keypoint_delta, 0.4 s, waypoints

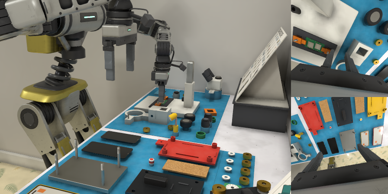R -63 174 796, 0 100 0, -36 0 -93, 110. L 72 389 1250, -1 100 0, -16 0 -99, 34. Base. Camera 1211, 0 30 96, 100 -1 0

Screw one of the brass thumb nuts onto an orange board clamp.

R500500500 L521488389533501505468501495 B500500500
